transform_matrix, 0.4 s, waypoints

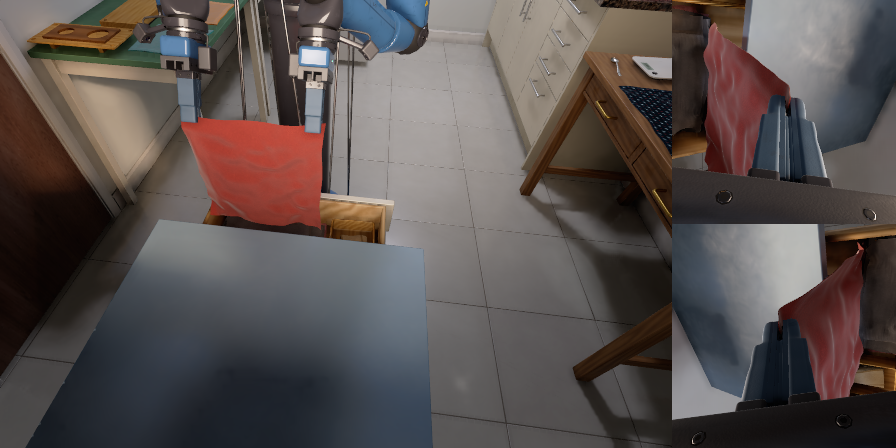R 350 -118 348, 51 0 -86, -86 0 -51, 2. L 349 107 349, 52 0 -86, 86 1 52, 2. Base. Camera 892 199 727, -65 -5 -76, -11 99 3
right matrix: 0.005 -0.857 0.515 0.350 -1.000 -0.004 0.004 -0.118 -0.001 -0.515 -0.857 0.348; gripper: 0.002
left matrix: -0.006 0.856 0.516 0.349 1.000 0.006 0.002 0.107 -0.001 0.516 -0.856 0.349; gripper: 0.002
base: 0.000 0.000 0.000

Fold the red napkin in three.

right matrix: 0.005 -0.858 0.513 0.357 -1.000 -0.004 0.003 -0.118 0.000 -0.513 -0.858 0.339; gripper: 0.003
left matrix: -0.006 0.857 0.515 0.355 1.000 0.006 0.002 0.107 -0.001 0.515 -0.857 0.339; gripper: 0.003
base: 0.000 -0.001 0.000
